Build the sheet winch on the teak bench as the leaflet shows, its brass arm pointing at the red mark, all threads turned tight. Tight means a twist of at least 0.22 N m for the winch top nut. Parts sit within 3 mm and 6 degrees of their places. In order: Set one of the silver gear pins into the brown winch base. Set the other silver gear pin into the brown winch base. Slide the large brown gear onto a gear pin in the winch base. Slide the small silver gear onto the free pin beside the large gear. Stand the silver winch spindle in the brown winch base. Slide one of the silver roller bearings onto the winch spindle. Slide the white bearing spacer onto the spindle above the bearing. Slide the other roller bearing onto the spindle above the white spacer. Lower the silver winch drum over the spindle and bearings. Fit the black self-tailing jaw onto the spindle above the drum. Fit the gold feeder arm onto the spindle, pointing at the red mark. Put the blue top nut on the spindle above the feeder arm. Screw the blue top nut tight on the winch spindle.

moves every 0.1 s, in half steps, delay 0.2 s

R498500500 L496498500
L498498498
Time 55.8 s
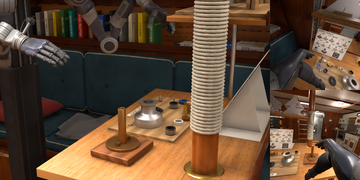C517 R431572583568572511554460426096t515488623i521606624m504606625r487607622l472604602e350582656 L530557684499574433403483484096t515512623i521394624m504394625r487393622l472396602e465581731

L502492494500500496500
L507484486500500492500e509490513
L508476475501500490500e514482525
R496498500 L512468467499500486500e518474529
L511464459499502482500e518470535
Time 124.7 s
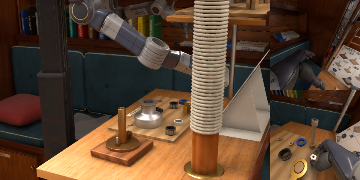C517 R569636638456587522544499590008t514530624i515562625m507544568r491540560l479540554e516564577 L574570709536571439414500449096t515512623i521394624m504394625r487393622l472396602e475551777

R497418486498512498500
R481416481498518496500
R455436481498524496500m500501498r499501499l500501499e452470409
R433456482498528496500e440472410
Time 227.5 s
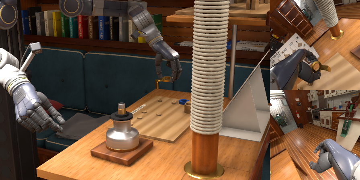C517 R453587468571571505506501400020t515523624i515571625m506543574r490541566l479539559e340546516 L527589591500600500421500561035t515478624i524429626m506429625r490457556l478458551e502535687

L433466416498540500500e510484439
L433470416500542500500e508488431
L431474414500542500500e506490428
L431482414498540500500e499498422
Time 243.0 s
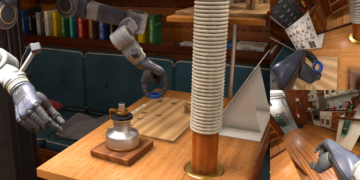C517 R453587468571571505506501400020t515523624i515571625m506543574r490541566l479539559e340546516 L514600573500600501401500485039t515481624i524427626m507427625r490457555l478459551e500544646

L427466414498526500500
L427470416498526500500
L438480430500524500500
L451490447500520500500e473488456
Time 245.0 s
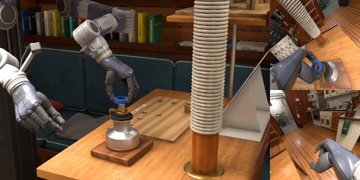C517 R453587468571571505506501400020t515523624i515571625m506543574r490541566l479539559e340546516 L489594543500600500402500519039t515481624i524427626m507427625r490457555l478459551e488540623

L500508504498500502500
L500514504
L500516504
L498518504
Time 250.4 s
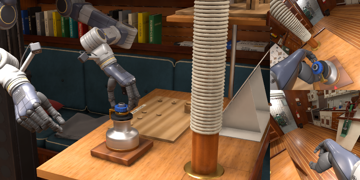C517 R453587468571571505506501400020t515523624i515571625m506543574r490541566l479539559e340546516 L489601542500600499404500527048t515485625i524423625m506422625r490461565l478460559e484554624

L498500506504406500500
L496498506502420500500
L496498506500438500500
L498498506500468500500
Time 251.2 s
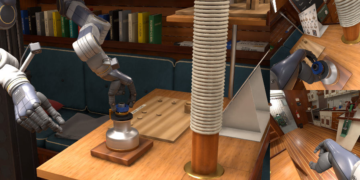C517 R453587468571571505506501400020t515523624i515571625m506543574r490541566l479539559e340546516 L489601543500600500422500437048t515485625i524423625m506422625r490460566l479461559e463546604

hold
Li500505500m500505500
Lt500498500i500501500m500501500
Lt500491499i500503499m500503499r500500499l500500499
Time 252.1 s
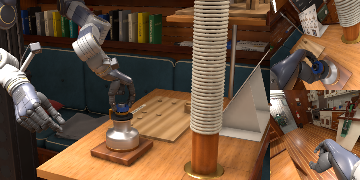C517 R453587468571571505506501400020t515523624i515571625m506543574r490541566l479539559e340546516 L489601543500600500422500438039t516482625i524428625m507428625r490460563l479461557e463546604

L500498504500508500500i499511498r500500497l501499498
L500498504500530500500r500500497l500500498
L500498504500556500500e557524545
L500498504498578500500r500499498l500500498
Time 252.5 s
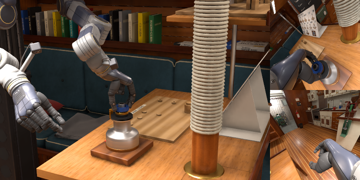C517 R453587468571571505506501400020t515523624i515571625m506543574r490541566l479539559e340546516 L489601543500600500416500446039t516482624i524429625m506429625r490460559l479460554e466548606

L500498504498592500500e577520571
L500498502500598500500
L500498502500600500500r499499499l500499499
L500498502500602500500e557508583
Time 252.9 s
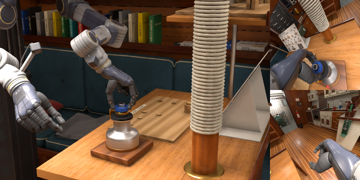C517 R453587468571571505506501400020t515523624i515571625m506543574r490541566l479539559e340546516 L489601543500600500400500508039t516482624i524429625m506429625r491459558l479460552e482553622

L498498502500604500500
L498498502500602500500t500478496r500499499l500499499e541500578
L498498502498600500500
L498498502498594500500e525486549
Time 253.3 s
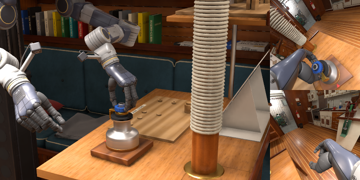C517 R453587468571571505506501400020t515523624i515571625m506543574r490541566l479539560e340546516 L489601542500600501435499576038t516482624i524429625m506429625r490458557l478458551e493554639

L498498502498586502500
L498498502500580502500
L498498502500578500500
L498498502498578500500
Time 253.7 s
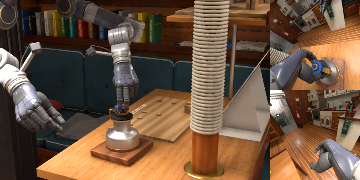C517 R453587468571571505506501400020t515523624i515571625m506543574r490541566l479539559e340546516 L489601543500600501495499600038t515482625i524428625m506428625r490458556l478458551e497552646

L498498502498572502500
L498498502498560500500e488494463
L498498502498536500500
hold
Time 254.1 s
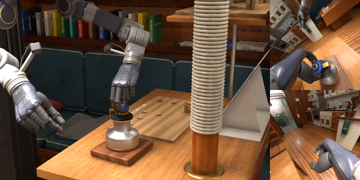C517 R453587468571571505506501400020t515523624i515571625m506543574r490541566l479539559e340546516 L489601543500600500546500589038t515482625i524429625m506428625r490458556l478458551e495553641

L498498502500502500500
hold
Lt500484497i499508498m501507498r500499500
Lt500495499i500503499m500502499
Lt500501500i500499500m500499500r500501500
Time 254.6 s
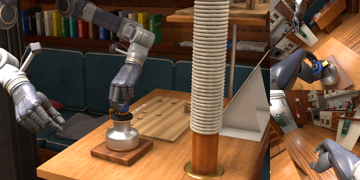C517 R453587468571571505506501400020t515523624i515571625m506543574r490541566l479539559e340546516 L489601542500600500551500586040t515483625i524428625m506428625r490457556l478458551e494553640

Lt500502500i500498500m499498500r500501500
Lt500502500i500496500m500496500
Lt500503500i500496500m500496500
hold
Lt500501500i500498500
L498500504500496500500t500499500i500498500m500499500r500502503l500501501
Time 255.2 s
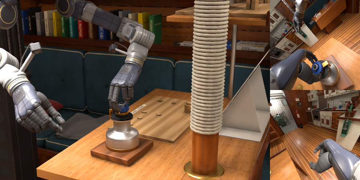C517 R453587468571571505506501400020t515523624i515571625m506543574r490541566l479539559e340546516 L489601542500600500551500586047t515486625i524424625m506424625r490458556l478458551e494553640

L500500504500474500500t500498500r500501506l501502505
L500498502500450500500t500498500m501499500r500501505l501502506
L500498504500434500500t500498500
L498500504500424500500r500500502l500500503e499520522
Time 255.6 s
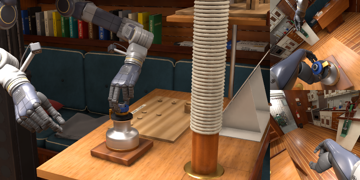C517 R453587468571571505506501400020t515523624i515571625m506543574r490541566l479539559e340546516 L489601542500600500539500592048t515486625i524422625m506423625r490460560l478459554e495553643

L498498502500416500500r500500502l500500502e478554503
L498496500500410500500r500500502e461570484
L500498502500406500500r500500502
L500500504500402498500r500500502l500501501
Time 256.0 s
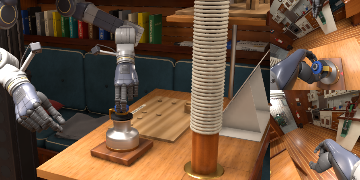C517 R453587468571571505506501400020t515523624i515571625m506543574r490541566l479539559e340546516 L489601542499600500481500598047t515485625i524422625m507422625r490460563l479460558e492563645

L502500504500400498500r500500502
L500500504502398500500
L500500504502396500500e455478415
L498500504502396500500e452464413
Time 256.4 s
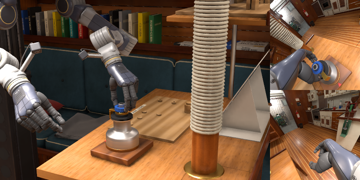C517 R453587468571571505506501400020t515523624i515571625m506543574r490541566l479539560e340546516 L489601542499600499420500560048t515485625i524422625m507422625r490460566l478461559e484565633

L498498504502398500500
L498498506502400500500
L496498506502406500500
L496500506502422500500
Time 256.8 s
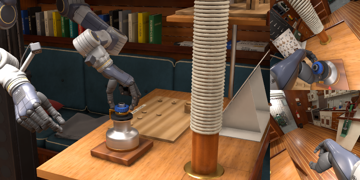C517 R453587468571571505506501400020t515523624i515571625m506543574r490541566l479539559e340546516 L490601542500600499401500486048t514485625i524422625m507422625r490460566l478461559e472558615

L496500506500442500500
L498498506500470500500
L498498504500492500500
hold
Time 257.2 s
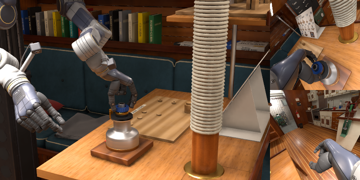C517 R453587468571571505506501400020t515523624i515571625m506543574r490541566l479539560e340546516 L489601543500600500421500438047t515484625i524422625m507422625r490460566l478461559e461550604

hold
L498498504t500494500i500505500m500505500
hold
Lt500499500i500505500
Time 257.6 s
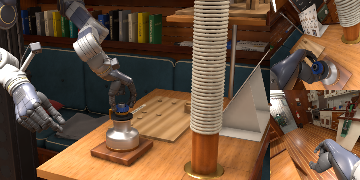C517 R453587468571571505506501400020t515523624i515571625m506543574r490541566l479539559e340546516 L489601543500600500422500437047t515484625i524422625m507422625r490460566l478461559e461550604

Lt500499499m499500500
Lt501491498i499503499m500504499r500500499
Lt502482497i499506499m500507498r500500497l501500497
Lt502477495i499508498m500509497
Lr500500497
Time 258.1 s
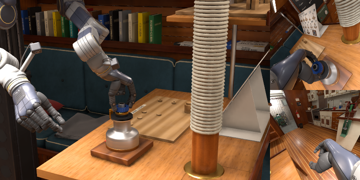C517 R453587468571571505506501400020t515523624i515571625m506543574r490541566l479539559e340546516 L489601543500600500422500438040t515482624i524427625m506426625r490460565l478461559e461550604

L500498506500508500500i499509498m499510497r500500497l501499498
L500498506500530500500l501499498
L500498504500556500500r500500497l500500498e553534545
L502498504500578500500r500500497l500500498
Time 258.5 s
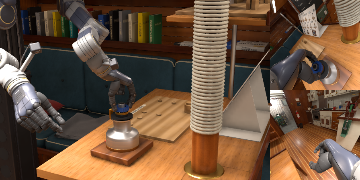C517 R453587468571571505506501400020t515523624i515571625m506543574r490541566l479539559e340546516 L489601543500600500419500442039t515480624i524427625m506426625r490460561l479460556e464553607

L502498504500592500500
L500498502500598500500t500479496r500499498l500499498
L500498502500602500500e561522582
L500498502498602500500
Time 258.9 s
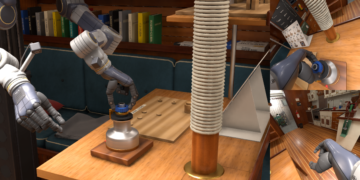C517 R453587468571571505506501400020t515523624i515571625m506543574r490541566l479539560e340546516 L489601543500600500400500499038t516481624i524428625m506427625r491460559l479460553e478561622

L500498502498602500500t499479495r499499499l500499499
L498498502500602500500e539506574
L498498502500602500500
L498498502498598500500r500499499
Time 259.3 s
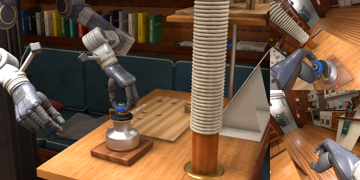C517 R453587468571571505506501400020t515523624i515571625m506543574r490541566l479539560e340546516 L489601542500600501427499569038t516480624i524427625m506427625r490459557l479459552e488564639

L498498502498592500500
L498498502498588500500e515480511
L498498502498586502500
L500498502498580502500e503478476
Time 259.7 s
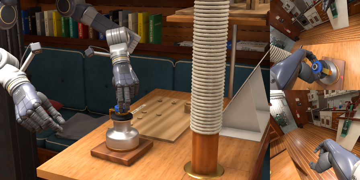C517 R453587468571571505506501400020t515523624i515571625m506543574r490541566l479539559e340546516 L489601542500600501491499600038t514480624i524427625m506426625r490458556l478459551e492562645

L498498502498570500500
L498498502498552500500
L498498502498526502500
hold
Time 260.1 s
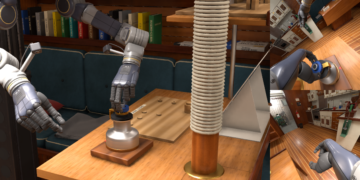C517 R453587468571571505506501400020t515523624i515571625m506543574r490541566l479539559e340546516 L489601543500600500545500589038t514480624i524427625m506426625r490458556l478459551e492558640

hold
Lt499484497i499508499m501508498r500499499
Lt500494499i500503499m500503499
Lt500501500i500499500m500499500r500501500
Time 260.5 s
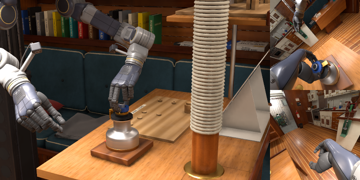C517 R453587468571571505506501400020t515523624i515571625m506543574r490541566l479539559e340546516 L489601543499600500551500586039t514480624i524427625m506426625r490458556l478459551e492558639

Lt500502500i500498500m499498500r500501500
Lt500502500i500496500m500497500
Lt500502500m500497500
Li500499500m500499500
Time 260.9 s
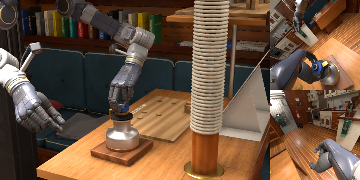C517 R453587468571571505506501400020t515523624i515571625m506543574r490541566l479539559e340546516 L489601542499600500551500586044t514483624i524425625m506424625r490458556l478459551e492558639

hold
L500498502500498500500i500500501r500501502l500501501
L500498502500478500500i500499500m500499500r500501504l501503503
L500498504500452498500t501500500l500502505
L498500506500430500500i500499500r500501506e494534530
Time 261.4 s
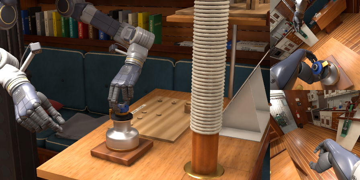C517 R453587468571571505506501400020t515523624i515571625m506543574r490541566l479539559e340546516 L489601542499600500549500587046t514485624i524424625m506423625r490459557l478459552e492558640

L498500504500416500500l500500502e471560514
L500498502500408500500m501500500r500500504l501500502e464556498
L500498502500406500500r500500502
L500498502500404500500r500500502l500500502
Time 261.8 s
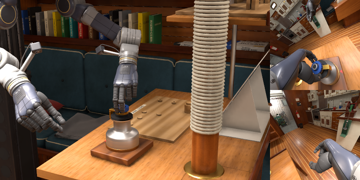C517 R453587468571571505506501400020t515523624i515571625m506543574r490541566l479539560e340546516 L489601543499600500495500600048t515485624i524422625m506422625r490460563l478461556e488568644

L500500502500402498500l500500502
L502498502502398498500
L500498504502398500500e465482424
L500498504500398500500
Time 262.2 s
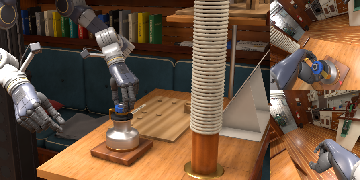C517 R453587468571571505506501400020t515523624i515571625m506543574r490541566l479539560e340546516 L489601542499600500430500571048t515485624i524422625m507422625r490460566l479461559e482570635

L500500504502398500500
L498500506502398500500t500499500
L498498506502400500500e441448414
L496498506502410500500
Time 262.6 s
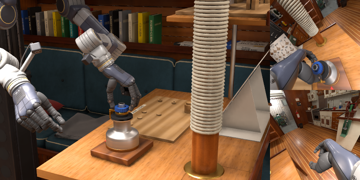C517 R453587468571571505506501400020t515523624i515571625m506543574r490541566l479539559e340546516 L490601543499600499400499502048t515485624i524422625m507422625r490460566l479461559e471565618

L496498504502424500500
L496498506502446500500
L498498506500476500500
hold
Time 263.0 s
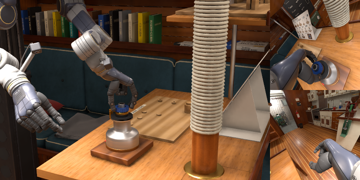C517 R453587468571571505506501400020t515523624i515571625m506543574r490541566l479539559e340546516 L489601543499600500419500442048t514485625i524422625m507422625r490460566l479461559e460553604

hold
hold
L498498504
Li500504500m500503500
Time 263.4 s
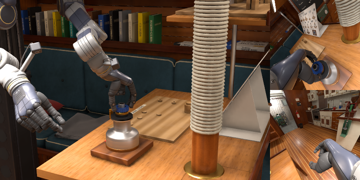C517 R453587468571571505506501400020t515523624i515571625m506543574r490541566l479539559e340546516 L489601543499600500422499437048t515485625i524422625m507422625r490460566l479461559e459552604

Li500505500m500505500
Li500505500
Li500505500m500504500
Lt500496500i500501500m500501500
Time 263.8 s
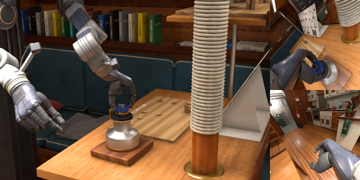C517 R453587468571571505506501400020t515523624i515571625m506543574r490541566l479539560e340546516 L489601543499600500422500438044t515485625i524426625m507426625r490460566l479461559e459552604

Lt501488498i499504499m500503499r500499498l500500499
Lt501480497i499507498m499506498r500500497l501500497
Lt501479496i499509498m499508498
Lt501479496i499511498m499509498r500500497l501499497
Li499512498m500510498r500500497l501500498
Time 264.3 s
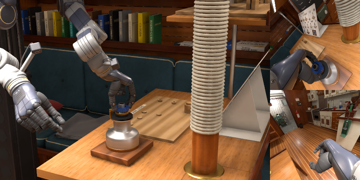C517 R453587468571571505506501400020t515523624i515571625m506543574r490541566l479539560e340546516 L489601543499600500422499438039t515482624i524428625m506428625r490460564l479461557e459552604

L500498506500502500500l500500498
L500498504500522500500m500509497r500500497l500500498
L500498504500548498500
L500498504498572498500i499510497r499499497l500499498e556552559
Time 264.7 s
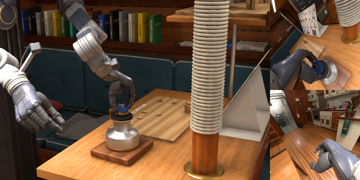C517 R453587468571571505506501400020t515523624i515571625m506543574r490541566l479539559e340546516 L489601543499600500420500440038t515482624i524429625m506429625r491460561l479461555e461554606

L500498502500590500500
L500498502500598500500
L500498502500600500500t501478495r500499499l500499499
L498498502500602500500e549528579
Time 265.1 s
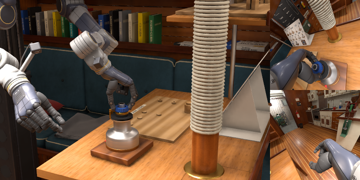C517 R453587468571571505506501400020t515523624i515571625m506543574r490541566l479539559e340546516 L489601543500600500400500494038t515482625i524430625m506429625r490459558l479460552e473565621

L498498502500602500500
L498498502498602500500t500479495i498510498r500499499l500499499
L498498502498602500500e534504562
L498498502500600500500
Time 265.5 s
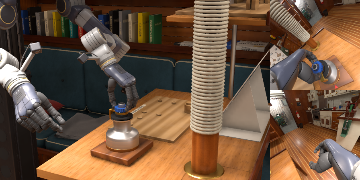C517 R453587468571571505506501400020t515523624i515571625m506543574r490541566l479539559e340546516 L489601542500600501424499565038t516482624i524429625m506429625r490458557l478459552e482571637

L498498502500598500500
L500498502498596502500
L500498502498594502500
L498498502498586502500
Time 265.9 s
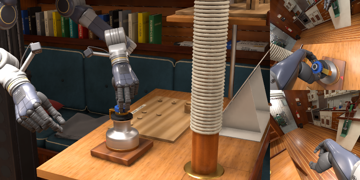C517 R453587468571571505506501400020t515523624i515571625m506543574r490541566l479539559e340546516 L489601543501600501489499599038t515481624i524428625m506428625r490458556l478458551e488568644

L498498502498572502500
L498496502498550502500
L498496502500524500500t499483497i499510498m501508498r500499499
Lt499486497i499508498m501507498
